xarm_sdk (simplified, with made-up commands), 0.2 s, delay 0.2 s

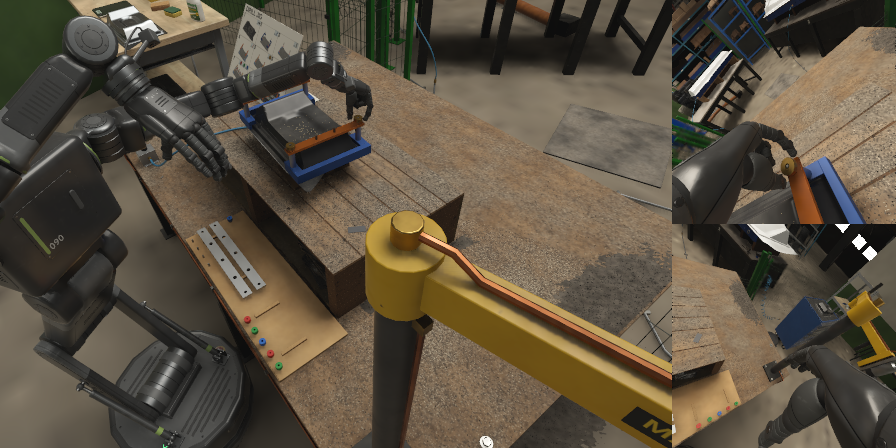R 431 71 639, 0 0 -100, 100 0 0, 96, tips 15 -12 123, 21 106 124, 4 106 125, -13 107 122, -28 104 102. L 546 633 397, -1 0 -100, -58 -81 0, 6, tips -3 -32 125, 32 -62 125, 6 -44 74, -10 -41 65, -21 -40 59. Base. Camera 885 -399 1090, -27 63 -73, 94 33 -5
right.set_servo_cartesian([431.4, 70.9, 638.5, -179.7, 0.2, 90.0])
right.set_gripper_position(850)
right.move_thumb(14.9, -12.0, 123.1)
right.move_index(21.1, 105.6, 124.2)
right.move_middle(3.9, 106.3, 125.3)
right.move_ring(-12.6, 106.7, 121.6)
right.move_little(-28.2, 104.3, 102.2)
left.set_servo_cartesian([546.1, 633.4, 397.4, 179.7, 0.5, -35.7])
left.set_gripper_position(52)
left.move_thumb(-2.9, -32.4, 124.6)
left.move_index(31.9, -62.4, 125.0)
left.move_middle(6.5, -44.1, 73.6)
left.move_ring(-9.7, -41.1, 65.4)
left.move_little(-21.1, -39.7, 59.2)
base.move(0.0, 0.0, 0.0)

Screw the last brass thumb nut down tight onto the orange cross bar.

right.set_servo_cartesian([431.6, 71.0, 638.4, -179.7, 0.2, 90.0])
left.set_servo_cartesian([546.1, 633.5, 397.5, 179.8, 0.5, -35.7])
left.set_gripper_position(155)
left.move_thumb(16.9, -25.0, 123.9)
left.move_index(14.8, -69.9, 125.1)
left.move_middle(6.5, -44.1, 73.2)
left.move_ring(-9.7, -41.1, 65.0)
left.move_little(-20.7, -39.8, 58.7)
base.move(0.0, -0.2, 0.0)
